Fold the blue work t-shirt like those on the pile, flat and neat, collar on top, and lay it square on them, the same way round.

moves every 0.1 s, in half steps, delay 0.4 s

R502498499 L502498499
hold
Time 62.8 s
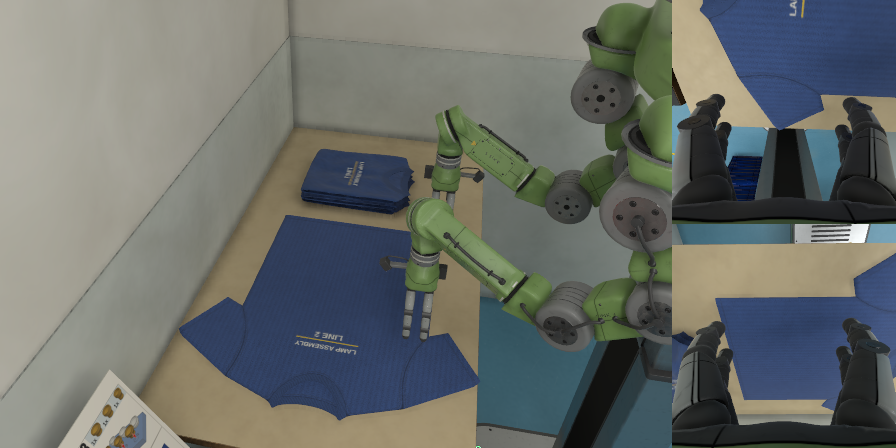C537 R567720552500600500480500402126t518426647i518574647m482574647r482426647e631683516 L544730475500600500520500598126t518574647i518426647m482426647r482574647e602684427

Re498510501
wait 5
B503494500
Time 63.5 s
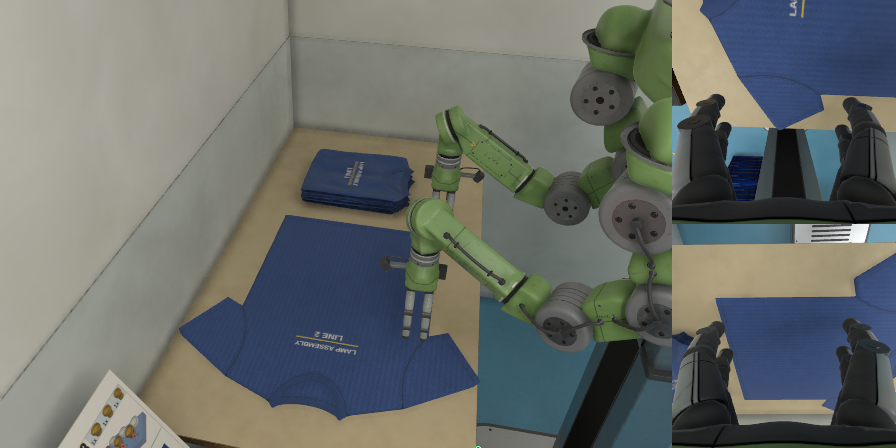C537 R567720552500600500480500402126t518426647i518574647m482574647r482426647e630684517 L544730475500600500520500598126t518574647i518426647m482426647r482574647e602685427

B510483500
B517470500
B523460500
B527453501
R496506511 L496502511 B528449501
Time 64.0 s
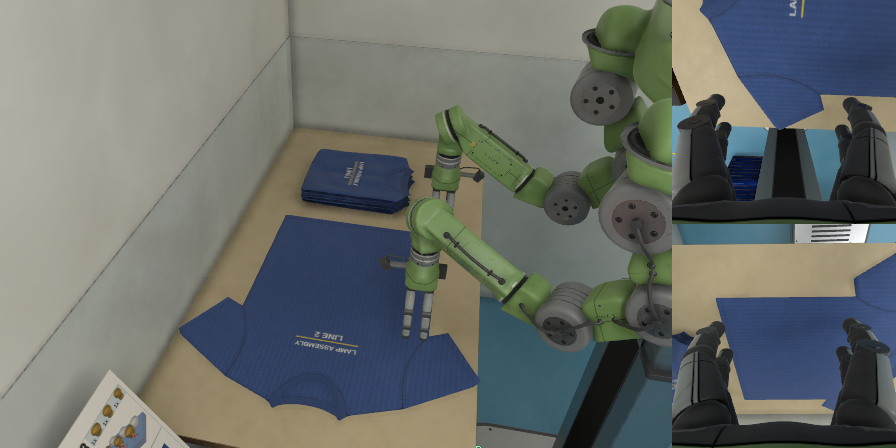C537 R567720552500600500480500402126t518426647i518574647m482574647r482426647e630684517 L544730476500600500520500598126t518574647i518426647m482426647r482574647e602685428

B528449500
B526454500
B521463500
B514474501
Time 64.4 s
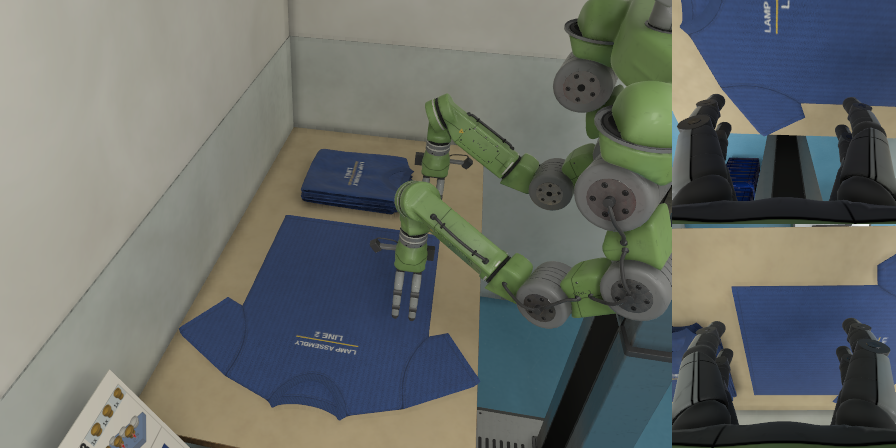C537 R561720570500600500480500402126t518426647i518574647m482574647r482426647e624684535 L539730493500600500520500598126t518574647i518426647m482426647r482574647e596685446

B508486500
hold
hold
hold
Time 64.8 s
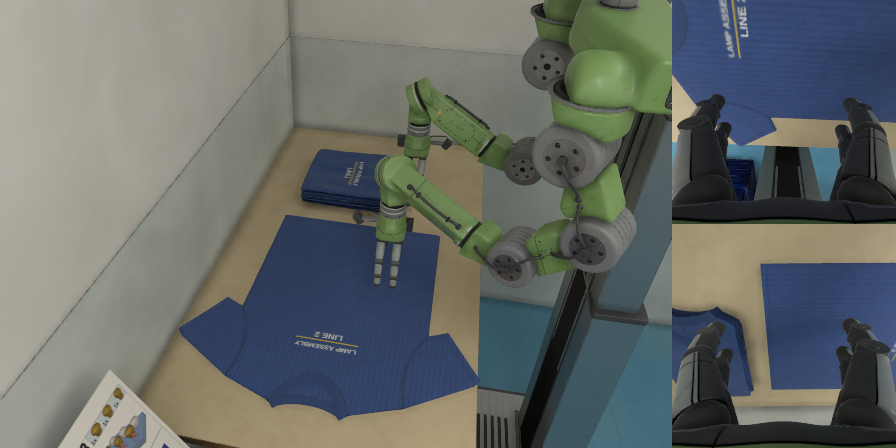C537 R553721593500600499480499402126t518426647i518574647m482574647r482426647e617684557 L531730517500600499519501598126t518574647i518426647m482426647r482574647e589685468

hold
hold
hold
hold
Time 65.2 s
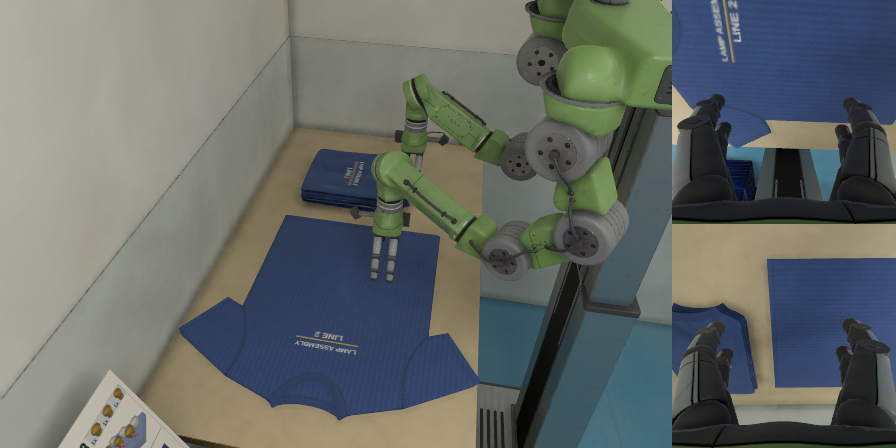C537 R553720596500600500481500402126t518426647i518574647m482574647r482426647e616684561 L530730519500600500519500598126t518574647i518426647m482426647r482574647e588685471

hold
hold
hold
R496496500500496500500t500505500i500495500m500495500r500505500 L495496493500496500500t500494500i500506500m500506500r500494500
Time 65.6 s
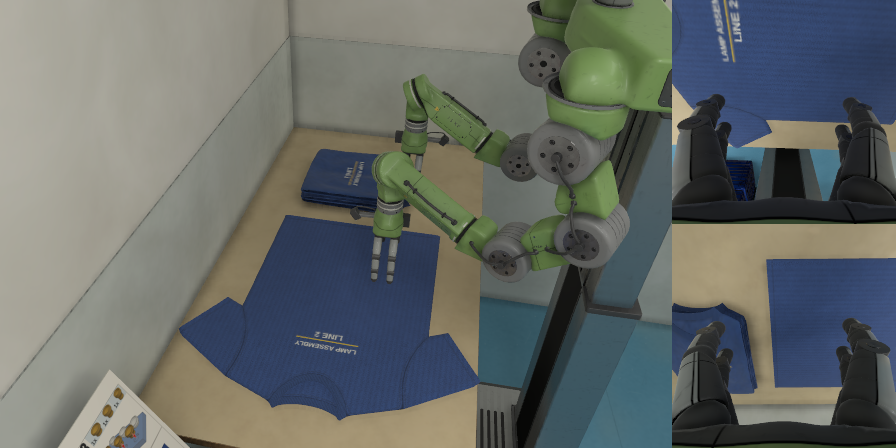C537 R552720596500600500480500402126t518426647i518574647m482574647r482426647e616684561 L530730519500600500519500598126t518574647i518426647m482426647r482574647e587685471

R488496503500492500500t500511500i500489500m500489500r500511500 L486494488500492500500t500489500i500511500m500511500r500489500
R478494505500486500500t500512500i500489500m500489500r500511500e484486509 L476492484500486500500t500488500i500512500m500512500r500488500e496500500
R472492505500482500500t500510500i500489500m500489500r500511500e481480510 L469488478500482500500t500490500i500511500m500511500r500489500e494502501
R468490507500478500500t500507500i500489500m500489500r500511500 L462484473500478500500t500493500i500511500m500511500r500489500
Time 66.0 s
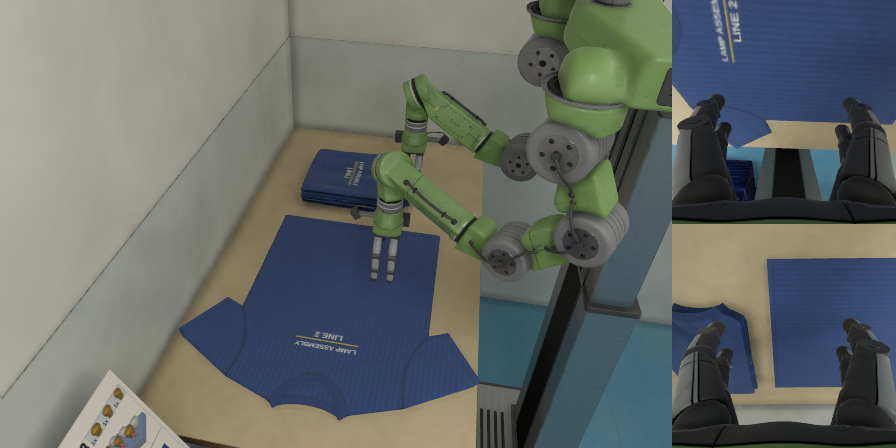C537 R552720596500600500480500402126t518426647i518574647m482574647r482426647e616684561 L530730519500600500519500598126t518574647i518426647m482426647r482574647e587685472

R464488507501474502500t500505500i500489500m500489500r500511500 L458484468500474500500t500495500i500511500m500511500r500489500
R460486508501472502500t500505500i500489500m500489500r500511500 L455482467500472500500t500495500i500511500m500511500r500489500
R460486508501472502500t500506500i500489500m500489500r500511500 L455480467498474501500t500494500i500511500m500511500r500489500
R460488508501474502500t500507500i500489500m500489500r500511500 L455482467498474501500t500493500i500511500m500511500r500489500
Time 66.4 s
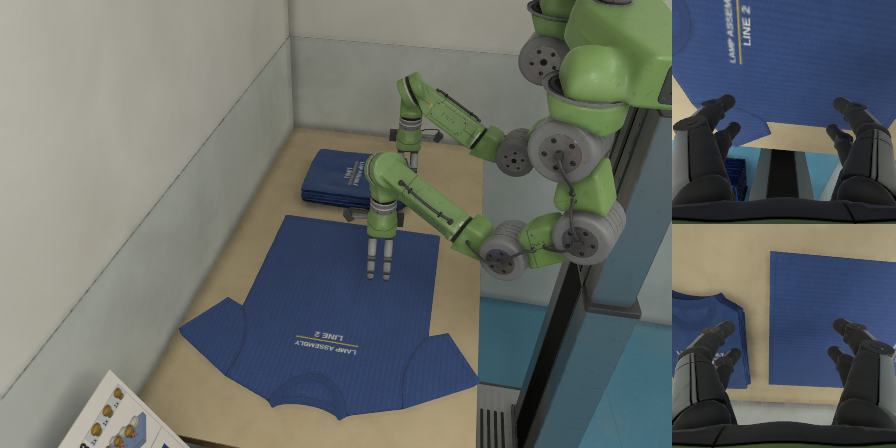C537 R548719597501600500490500400107t518439647i518562647m482562647r482438647e612681563 L525728516500600500510500600106t518561647i518439647m482439647r482561647e585684472

R462488508500474500500t500508500i500489500m500489500r500511500 L455482467501472502500t500492500i500511500m500511500r500489500
R463488509500474500500t500508500i500489500m500489500r500511500 L455482467501472502500t500491500i500512500m500512500r500488500
R460486508501474502500t500509500i500495500m500495500r500505500 L457482466500474500500t500491500i500505500m500505500r500495500
R460486508501472502500t500509500i500495500m500495500r500505500 L457482466500474500500t500491500i500505500m500505500r500495500
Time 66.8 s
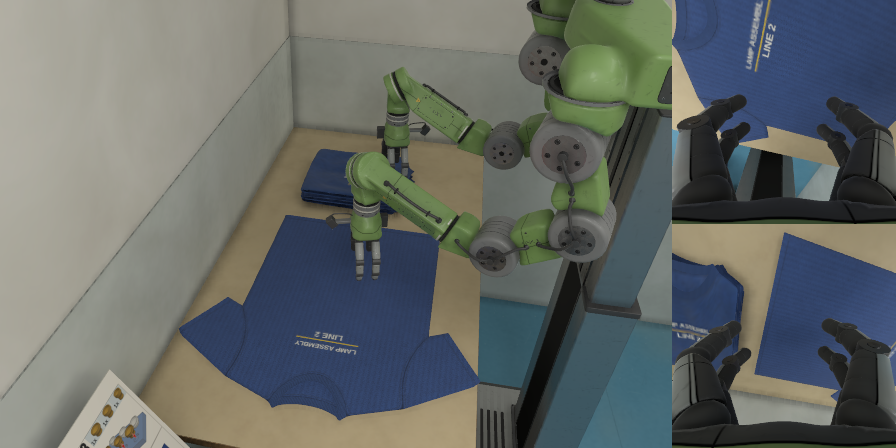C537 R539717599500600500511500401087t518446647i518549647m482549647r482451647e604678566 L515725509501600500490500599087t518554647i518452647m482452647r482548647e579683473

R460486508501472502500t500509500i500496500m500496500r500504500 L455482467498472501500t500491500i500503500m500503500r500497500
R460488508501474502500t500501499i500495499m500495499r500505499 L455482467498472501500t500498499i500506499m500506499r500494499
R460488508500474500500t500511498i500481496m500481496r500519496 L455482467501474502500t500489498i500520496m500520496r500480496
R463488509500472500500t500504500i500499500m500499500r500501500 L455482467501474502500t500496500i500501500m500501500r500499500
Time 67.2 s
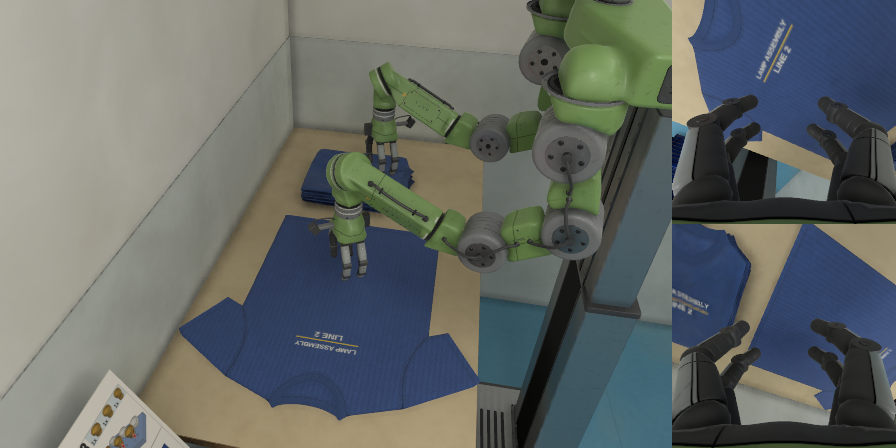C537 R530714601501600500530500405066t518455647i518537647m482537647r482463647e596675570 L505721503501600501469500595064t518544647i518464647m482464647r482536647e573680474

R462486508501472502500t500509499i500491498m500491498r500509498 L457482466498474501500t500491499i500508498m500508498r500492498
R462486508501474502500t500499501i500509502m500509502r500491502 L457480466498474501500t500501501i500490502m500490502r500510502
R462486508501474502500i500506501m500506501r500494501 L455482467500472500500
R462488508501474502500 L455482467501472502500
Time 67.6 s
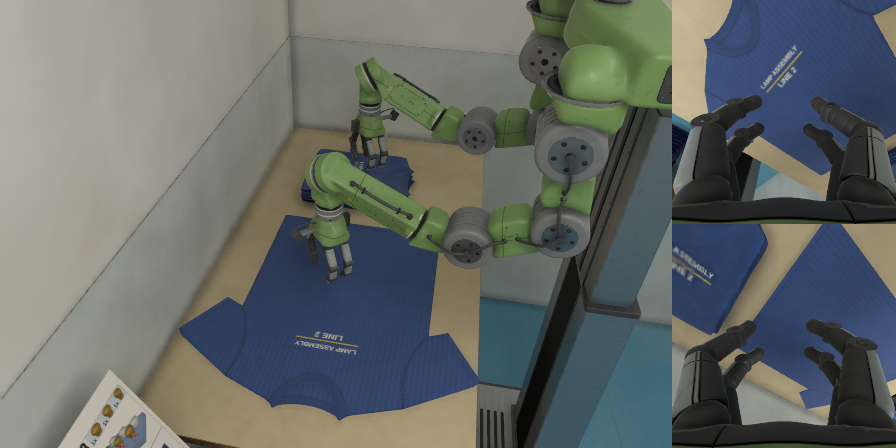C537 R520712604501600500552499415045t518466646i518526645m482526645r482474645e586670574 L493717495500600501448500585043t518533646i518475645m482475645r482525645e562677473

R461488510501474502500t500499500 L457482466501474502500i500497500m500497500
R461488510500472500500 L457480466500474500500t500501500r500501500
R460486508500472500500 L456480469498472501500
R462486508501474502500 L456482469499472503500
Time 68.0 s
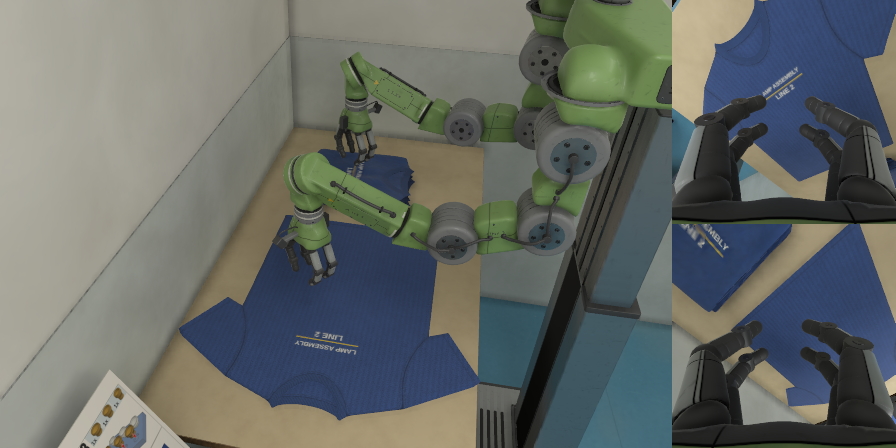C537 R512710606501600500566499425046t518468647i518530646m482530646r482470646e580667576 L484714488501600500433500575045t518531646i518470646m482470646r482530646e556674473

R463486509501474502500 L457482466501474502500
R463486509501474502500e465460510 L457480466500474500500e475490493
R462486508501474502500e481472506 L457480466500472500500e456474488
R462486508501472502500e460470513 L456480469500474500500
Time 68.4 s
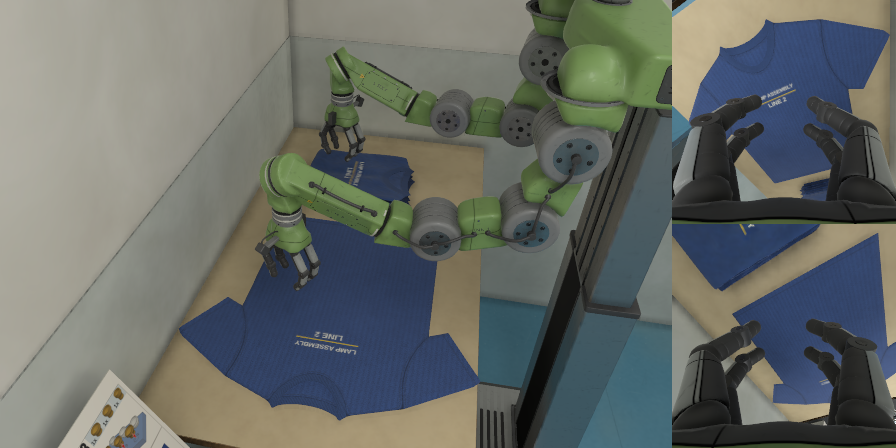C537 R501707608501600500582499443050t518467647i518533647m482533647r482467647e570661580 L472710481500600500418500557049t518533647i518467646m482467646r482533647e544669470

R460488508500472500500e462464512 L458480468499474503500
R466488508500478500500 L461482471499476503500
R475490507499482503500 L470486476500480500500
R480490504499484503500 L479488481500486500500
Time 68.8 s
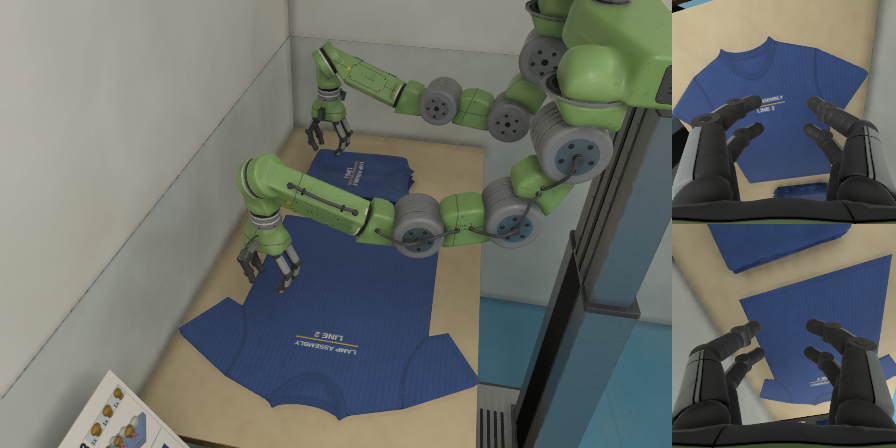C537 R492705611500600500592500461050t518467647i518533647m482533647r482467647e562654582 L462706474501600500408500539050t518533647i518467646m482467646r482533647e535663468

R488494503501490502500 L488490488501490502500
R496494502501496502500e488502503 L495492493e492492497
Le496490502
hold
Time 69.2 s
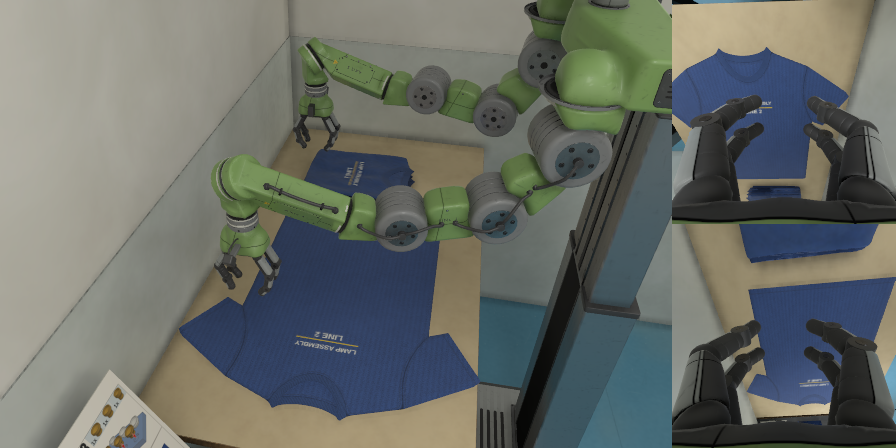C537 R485703612501600500597499475050t518467647i518533647m482533647r482467647e557649584 L454703469501600500403501524050t518533647i518467646m482467646r482533647e529659466

R504500498500500500500
hold
hold
R504496500 L504498500
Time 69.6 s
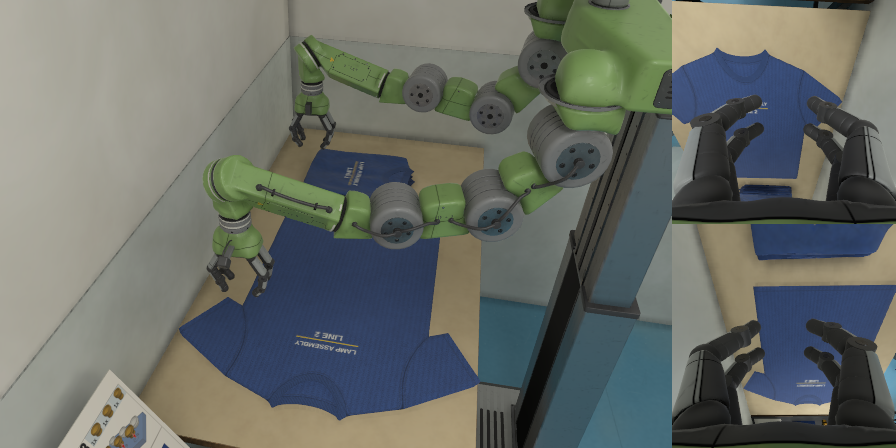C537 R483702613500600500598500480050t518467647i518533647m482533647r482467647e555649585 L452702467500600501402500520050t518533647i518467646m482467646r482533647e527657465

hold
hold
hold
hold
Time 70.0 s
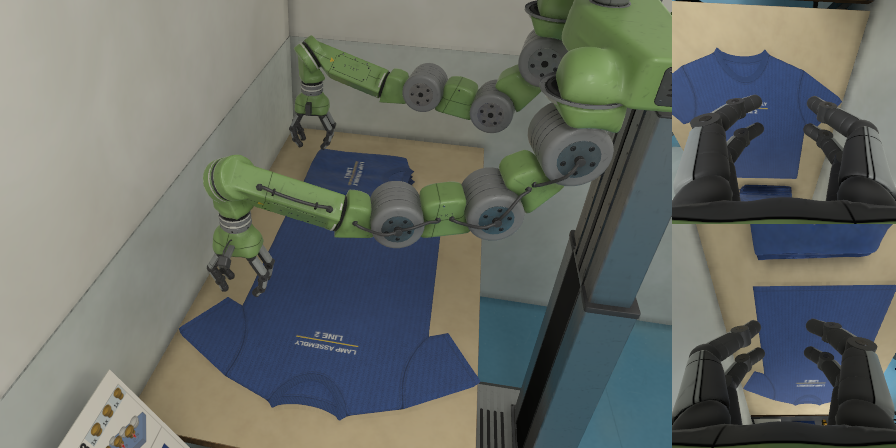C537 R483702613500600500598500480050t518467647i518533647m482533647r482467647e555648585 L452702467500600501402500520050t518533647i518467646m482467646r482533647e527657465

R504500498 L504500498
R502508499e494512501 L504508498e496508502
R502518499e494522501 L504518500e496520502
R504528498e496530500 L504528500e496530502
R504536498e496536500 L502534499e496536502
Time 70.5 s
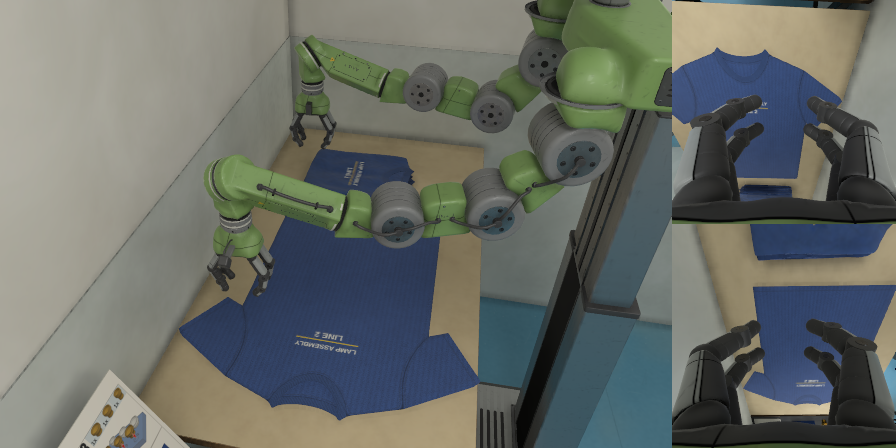C537 R483702613500600500598500480050t518467647i518533647m482533647r482467647e555648585 L452702467500600501402500520050t518533647i518467646m482467646r482533647e528657465

R504546500e496546502 L504546498e496544502
R503552501e496550502 L504552498e496548502
R502552499e496548500 L504552500e496548502
R504548498e496546500 L503548501e496546502
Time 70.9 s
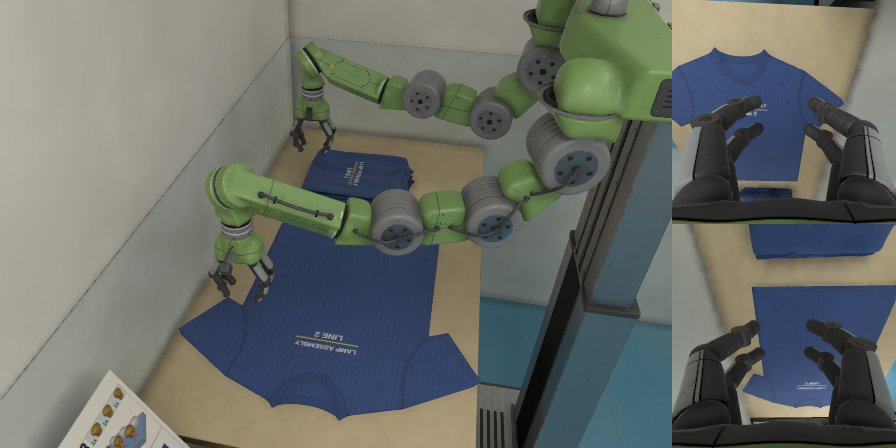C537 R483709613500600500598500480050t518467647i518533647m482533647r482467647e555655584 L452709467500600501402500520050t518533647i518467646m482467646r482533647e528664465

R504544498e496544500 L504544500e496542502
R504542500e496542502 L504540498e496540502
R504540498e496540500 L504540498e496540502
R504542498e494542501 L504542498e496540502
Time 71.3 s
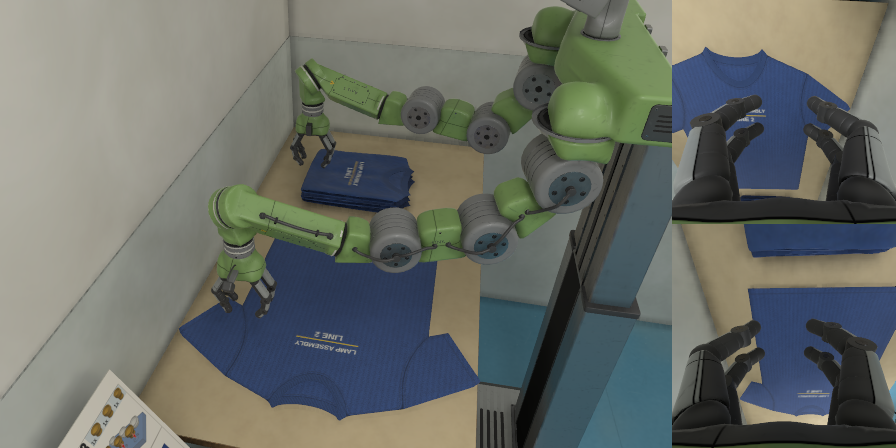C537 R483719613500600500598500480050t518467647i518533647m482533647r482467647e555664585 L452719467500600501402500520050t518533647i518467646m482467646r482533647e528672465

R502538499e494540501 L502538499e496538502
R503538501e494540502 L503538501e496540502
R503540501e496540502 L504540500e496540502
R504540498e496540500 L504540500e496540502
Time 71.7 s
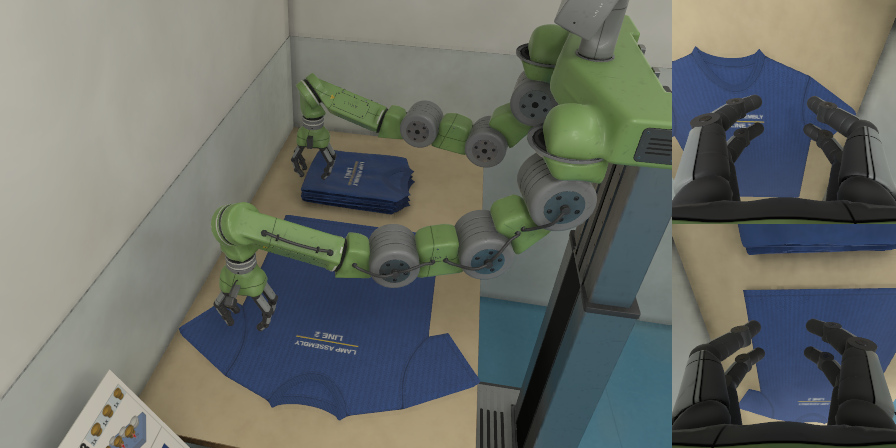C537 R483729613500600500598500480050t518467647i518533647m482533647r482467647e555674585 L452729467500600501402500520050t518533647i518467646m482467646r482533647e528682465

R504538498e496540500 L504538498e496538502
R504540498e496540500 L504540498e496538502
R502540499e496538500 L502538499e496538502
R502540499e496540500 L502538499e496538502
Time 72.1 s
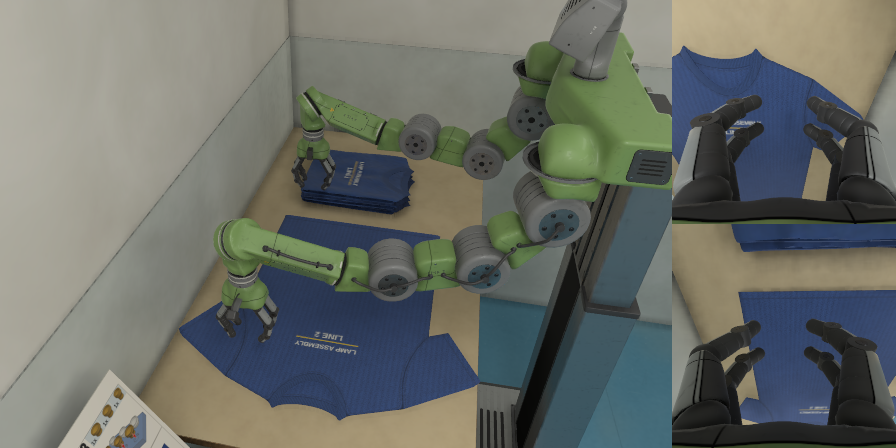C537 R483739613500600500598500480050t518467647i518533647m482533647r482467647e555685585 L452739467500600501402500520050t518533647i518467646m482467646r482533647e528694465

R502538499e496540502 L504538500e496538502
R503536501e496538502 L504538500e496538502
R504534500e496536502 L502534499e496536502
R504528498e496532500 L502528499e494532502
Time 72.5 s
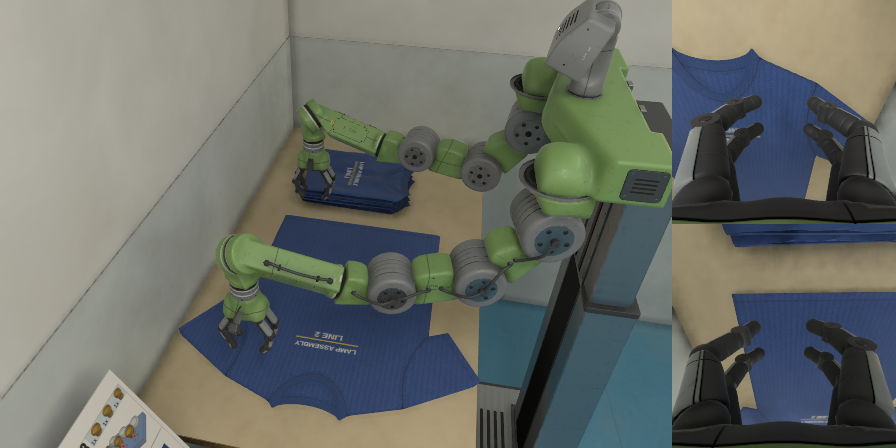C537 R483747613500600500598500480050t518467647i518533647m482533647r482467647e555692585 L452747467500600501402500520050t518533647i518467646m482467646r482533647e528700465

R502518499e496522500 L504516498e496522502
Re496510500 L504506500e496510502
hold
hold
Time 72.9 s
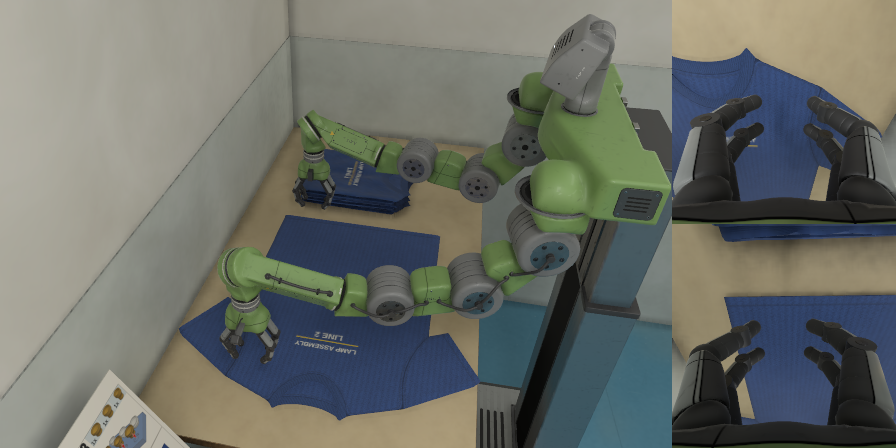C537 R484755613500600500598500480050t518467647i518533647m482533647r482467647e555701585 L452755467500600501402500520050t518533647i518467646m482467646r482533647e528709465

hold
L502500499
hold
R504506498 L502504499
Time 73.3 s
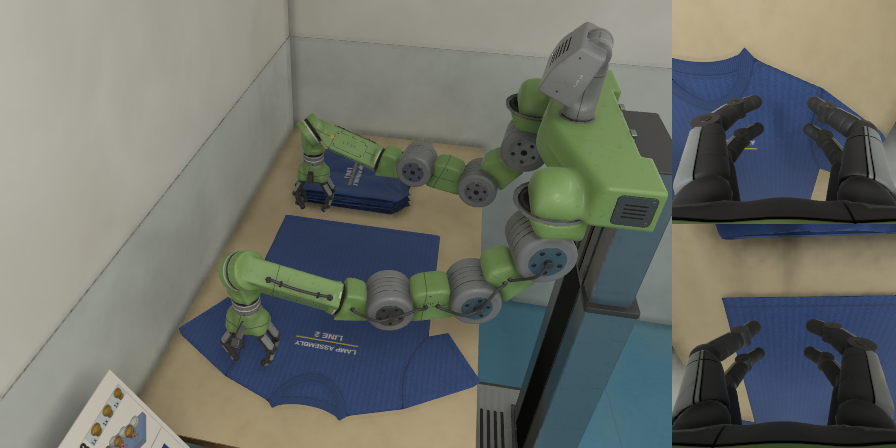C537 R483757613500600500598500480050t518467647i518533647m482533647r482467647e555704585 L452757467500600501402500520050t518533647i518467646m482467646r482533647e528712465

R504512498 L504510498
R502518499 L502518499
R503524501 L502526499
R503534501 L502532499498498501500
R502540499 L503538501
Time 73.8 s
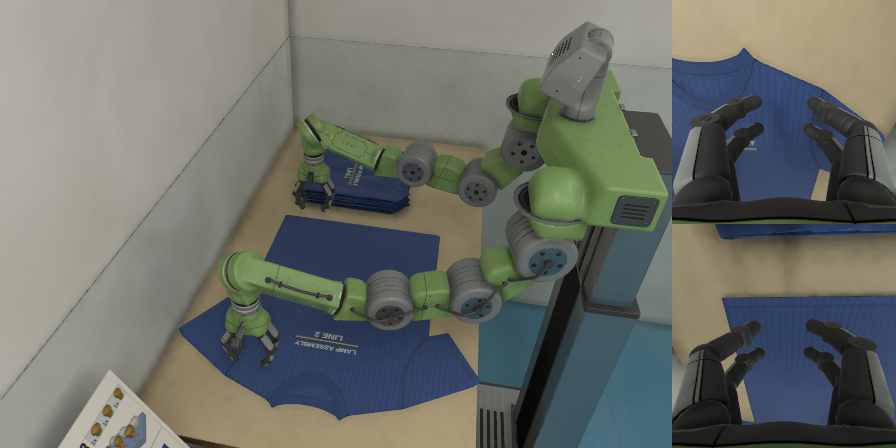C537 R483757613500600500598500480050t518467647i518533647m482533647r482467647e555704585 L452757467500600501402500520050t518533647i518467646m482467646r482533647e527712465

R503542501 L501542502
R503540501 L500542500
R504538500 L502536499
R504532498 L502530499
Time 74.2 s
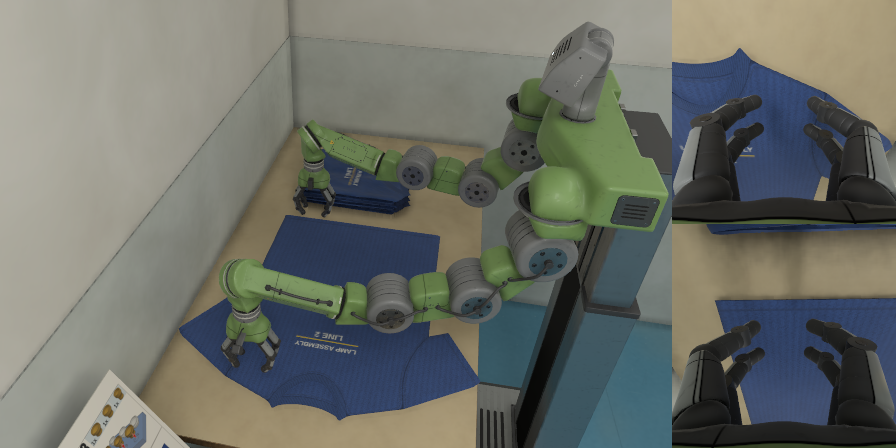C537 R483763613500600500598500480050t518467647i518533647m482533647r482467647e555707585 L452763467500600500402500520050t518533647i518467646m482467646r482533647e528715465

R502524499 L502522499
R502516499 L503516501
R504508498 L503508501
hold
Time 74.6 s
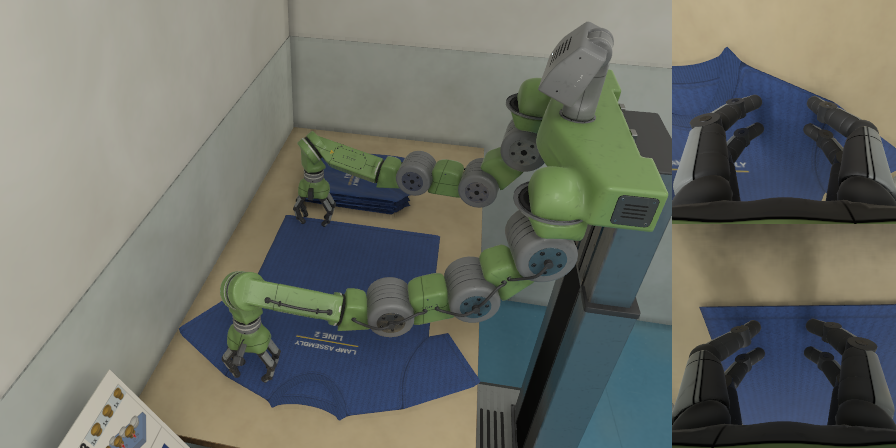C537 R483772613500600500598500480050t518467647i518533647m482533647r482467647e555711585 L451772467500600500402500519050t518533647i518467646m482467646r482533647e528718465

hold
R502504499
Ri500501500m500501500
Rr500499500
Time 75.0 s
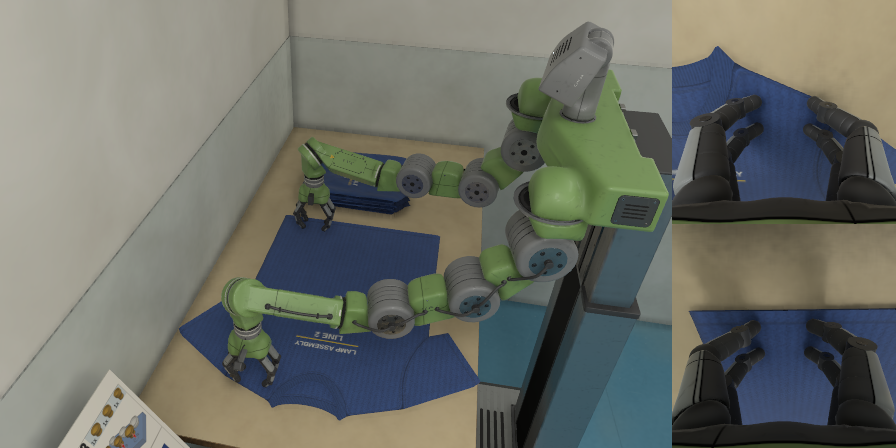C537 R483776613500600500598500480050t518467647i518533647m482533647r482467647e556713585 L451776467500600500402500519050t518533647i518467646m482467646r482533647e529719465

Rt500503500i500497500m500497500r500503500 Lt500497500i500502500m500502500r500497500
Rt500505500i500495500m500495500r500505500 L502504499t500495500i500505500m500505500r500495500
R504506498 Lt500495500
Rt500505500i500495500m500495500r500505500 L504506500t500495500r500495500
Rt500505500i500495500m500495500r500505500 Lt500495500i500505500m500505500r500495500
Rt500505500i500495500m500495500r500505500 Lt500495500r500495500
Rt500505500i500495500m500495500r500505500 Lt500495500i500505500m500505500r500495500
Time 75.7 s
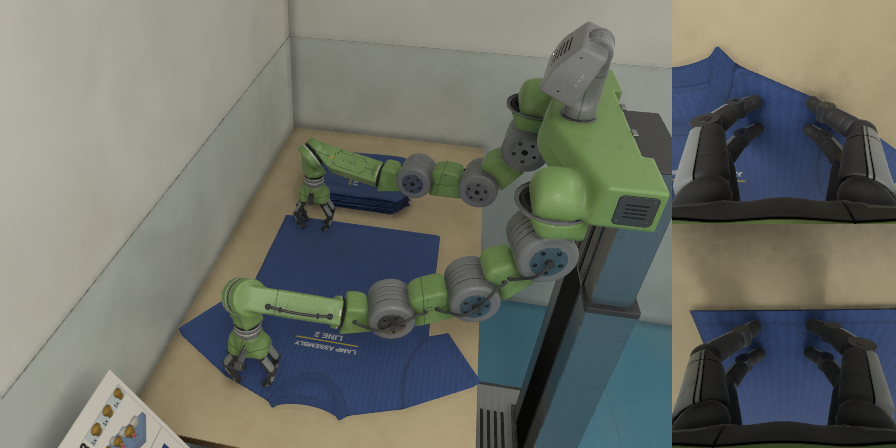C537 R483776613500600500598500480045t518470647i518531647m482531647r482470647e555713585 L451776467500600500402500519045t518530647i518469646m482469646r482531647e528719465

Rt500505500i500495500m500495500r500505500 Lt500495500i500505500m500505500r500495500
Rt500505500i500495500m500495500r500505500 Lt500495500r500495500
R503506501t500505500i500495500m500495500r500505500 Lt500495500i500505500m500505500r500495500
Rt500505500i500495500m500495500r500505500 Lt500495500r500495500
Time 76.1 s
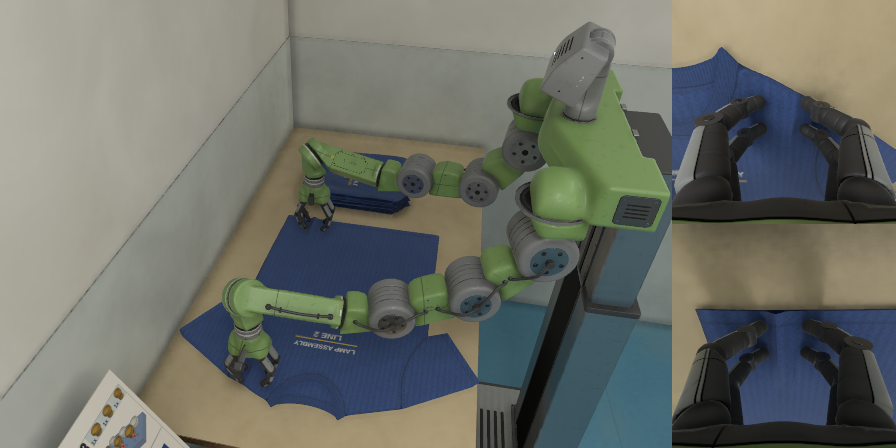C537 R484776613500600500598500480037t518475647i518528647m482527647r482473647e555713585 L451776467499600500402499519037t518525647i518472646m482472646r482527647e528719465

Rt500505500i500495500m500495500r500505500 Lt500495500i500505500m500505500r500495500
Rt500505500i500495500m500495500r500505500 Lt500495500r500495500
Rt500505500i500495500m500495500r500505500 Lt500495500i500504500m500505500r500495500
Rt500505500i500495500m500495500r500505500 Lt500495500i500504500r500495500
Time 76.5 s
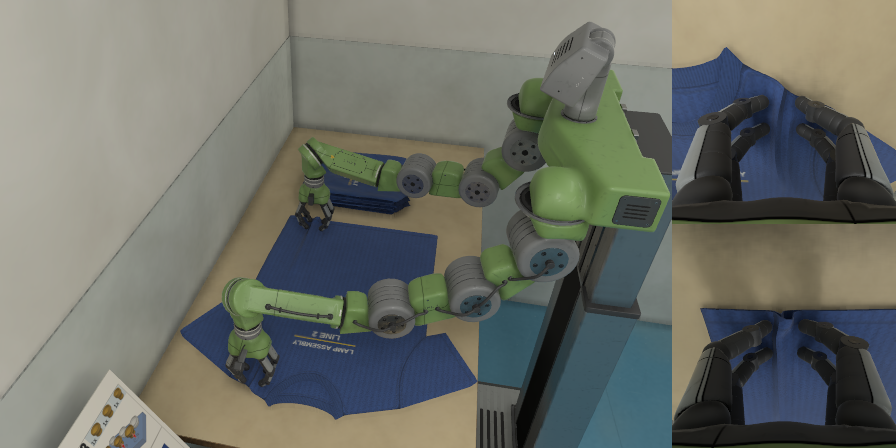C537 R483776613500600500598500480027t518480647i518523646m482523647r482478647e555713585 L451776467499600500402499519027t518519647i518476646m482475646r482523647e528719465

Rt500505500i500495500m500495500r500505500 Lt500495500i500504500m500505500r500495500
Rt500505500i500495500m500495500r500505500 Lt500494500i500505500m500505500r500495500
Rt500505500i500495500m500494500r500505500 Lt500494500r500495500
Rt500506500i500495500m500494500r500505500 Lt500494500i500505500m500505500r500495500
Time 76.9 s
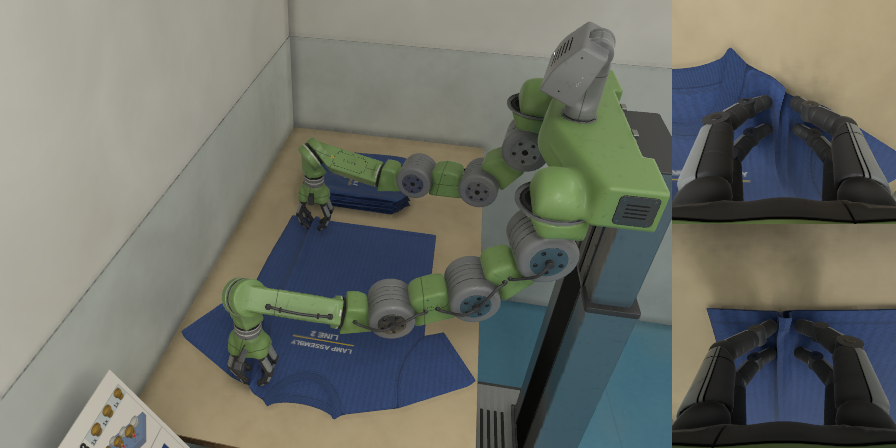C537 R483776613500600500598500480016t518487647i518519647m482519647r482484647e555713585 L451776467499600500402499519017t518512647i518480646m482480646r482518647e528719465

Rt500506500i500494500m500494500r500506500 Lt500494499i500505500m500505500r500495500
Rt500506499m500494499r500506499 Lt500494499i500505500m500505500r500495500
Rt500507499i500494499m500493499r500507499 Li500506500m500506500r500494500
Rt500503499i500496499m500493499r500507499 Lm500506500r500494500
